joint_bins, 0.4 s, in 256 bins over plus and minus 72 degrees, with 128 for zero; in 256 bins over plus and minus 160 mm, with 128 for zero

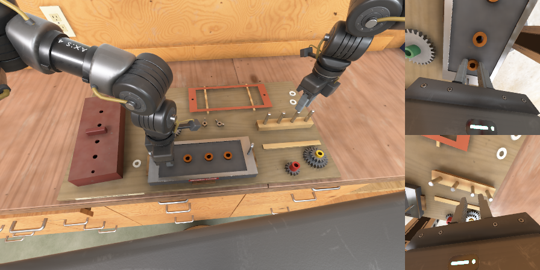R joints 119 54 -125 114 -73 11 -58, 463 -393 128, 0 0 -100, 42 -91 0, 26. L joints 101 4 -108 122 -70 0 -67, 378 48 62, 0 0 -100, -100 5 0, 23. Torso joints 803. Base. Head -9 57. Camera 120 -12 564, 54 -9 -84, -16 -99 0

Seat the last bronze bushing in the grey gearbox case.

128 128 128 128 128 128 128 60 126 128 127 127 128 126 127 1 128 128 128 128 128 128
